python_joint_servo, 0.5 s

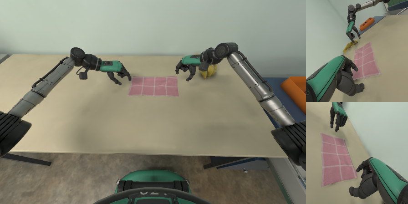R joints 50 37 -34 90 65 -65 -21, 604 -155 857, 9 8 -99, 68 73 12, 32, tips 15 15 124, 15 80 126, 6 44 74, -10 40 66, -22 39 59. L joints 57 39 -44 70 105 -67 -69, 591 153 831, 7 -31 -95, -22 92 -31, 26, tips 15 -18 125, 15 -76 126, 6 -44 74, -10 -40 66, -21 -39 60. Torso joints 215. Base. Head 0 45. Camera 148 0 1254, 58 0 -81, 0 -100 0
right.servo_j([0.870, 0.646, -0.589, 1.571, 1.129, -1.138, -0.361])
right.gripper.move(0.032)
right.move_thumb(0.015, 0.015, 0.124)
right.move_index(0.015, 0.080, 0.126)
right.move_middle(0.006, 0.044, 0.074)
right.move_ring(-0.010, 0.040, 0.066)
right.move_little(-0.022, 0.039, 0.059)
left.servo_j([0.994, 0.674, -0.766, 1.222, 1.835, -1.177, -1.206])
left.gripper.move(0.026)
left.move_thumb(0.015, -0.018, 0.125)
left.move_index(0.015, -0.076, 0.126)
left.move_middle(0.006, -0.044, 0.074)
left.move_ring(-0.010, -0.040, 0.066)
left.move_little(-0.021, -0.039, 0.060)
torso.move(0.215)
base.move(0.000, 0.000, 0.000)
head.move(0.001, 0.786)

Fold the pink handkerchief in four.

right.servo_j([0.917, 0.611, -0.622, 1.497, 1.300, -1.260, -0.659])
right.gripper.move(0.028)
right.move_thumb(0.015, 0.017, 0.124)
right.move_index(0.015, 0.077, 0.126)
right.move_little(-0.021, 0.039, 0.059)
left.servo_j([1.055, 0.663, -0.841, 1.287, 1.741, -1.234, -1.121])
